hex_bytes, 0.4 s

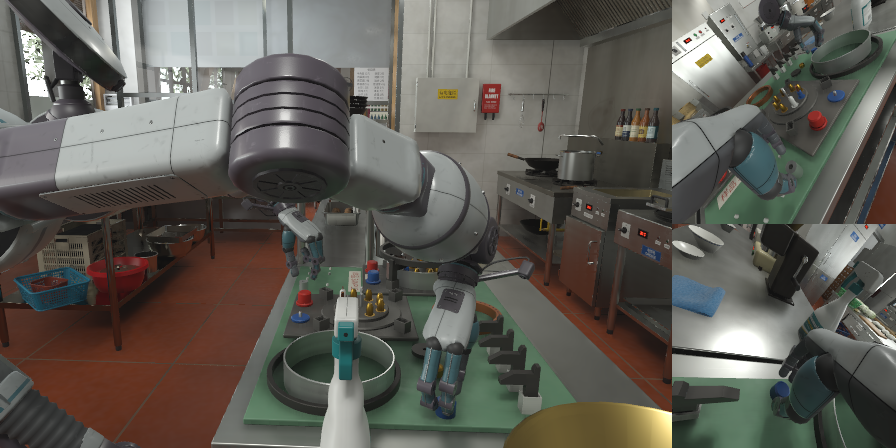R 179 417 654, -1 100 -2, -53 -3 -85, 37, tips 22 30 153, 30 87 154, 6 87 155. L -81 398 1179, 4 100 -2, -85 5 53, 22, tips 22 -28 154, 22 -88 155, 9 -54 93. Camera 466, 0 22 97, 100 -1 0

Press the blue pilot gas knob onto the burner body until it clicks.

8017FB876800800800CA77F68368007FF7B28008017AD8007FF801800800800800CF7800800800800800800800800800
